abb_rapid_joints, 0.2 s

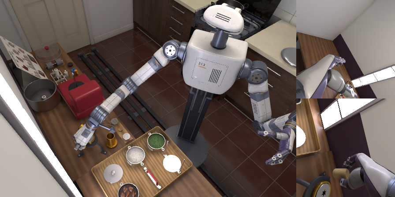R joints 29 36 -5 82 12 -70 -9, 632 -518 170, 0 -46 -89, 100 -2 1, 28, tips 15 24 124, 23 67 125, 6 68 125, -10 42 59, -22 40 54. L joints 11 27 38 134 71 -84 81, 464 307 461, 45 -88 -13, -86 -47 21, 96, tips 15 12 123, 21 -106 124, 4 -106 125, -13 -107 122, -28 -104 102. Torso joints 845. Base. Camera 1044 -8 1270, -60 -21 -77, -37 93 4
T_ROB_R: MoveAbsJ [28.6,35.6,-4.7,81.5,12.4,-69.9,-8.7], vmax, fine, tool0;
T_ROB_R: g_MoveTo 28.2;
T_ROB_R: Set_thumb [15.2,24.1,124.4];
T_ROB_R: Set_index [23.5,67.0,125.3];
T_ROB_R: Set_middle [6.3,67.5,124.6];
T_ROB_R: Set_ring [-10.3,41.9,59.3];
T_ROB_R: Set_little [-21.6,40.4,53.8];
T_ROB_L: MoveAbsJ [11.1,27.2,38.0,134.1,71.1,-83.7,81.3], vmax, fine, tool0;
T_ROB_L: g_MoveTo 96.0;
T_ROB_L: Set_thumb [15.0,12.0,123.1];
T_ROB_L: Set_index [21.1,-105.6,124.2];
T_ROB_L: Set_middle [4.0,-106.2,125.3];
T_ROB_L: Set_ring [-12.6,-106.9,121.5];
T_ROB_L: Set_little [-28.2,-104.4,102.2];
Set_torso [845.1];
Set_base [0.0,0.0,0.0];

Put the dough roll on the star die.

T_ROB_R: MoveAbsJ [19.3,41.7,0.3,93.4,23.0,-71.1,-15.1], vmax, fine, tool0;
T_ROB_R: g_MoveTo 13.4;
T_ROB_R: Set_thumb [15.6,29.7,123.4];
T_ROB_R: Set_index [23.0,63.7,124.6];
T_ROB_R: Set_middle [6.2,66.1,124.2];
T_ROB_R: Set_ring [-10.6,42.2,59.1];
T_ROB_R: Set_little [-21.2,40.3,53.6];
T_ROB_L: MoveAbsJ [11.1,27.2,38.0,134.1,71.0,-83.7,81.3], vmax, fine, tool0;
Set_base [-0.2,-0.1,0.0];
